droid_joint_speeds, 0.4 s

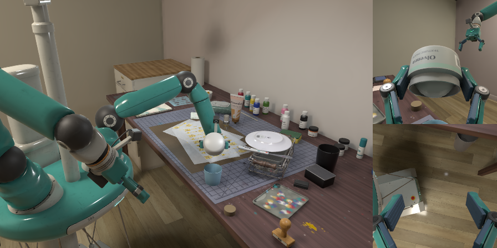R joints -11 14 110 12 48 -75, 452 -75 992, 11 50 -86, 98 -21 0, 95. L joints 49 48 98 71 107 20, 457 326 941, 42 -82 38, -88 -47 -3, 74. Torso joints 478. Camera 910 -496 1443, -52 75 -41, 82 57 -1

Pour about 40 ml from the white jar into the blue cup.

[0.00, 0.00, 0.00, 0.00, 0.00, 0.00, 0.01, 0.01, -0.02, 0.04, 0.09, -0.06, 0.29, 0.33, 0.000]
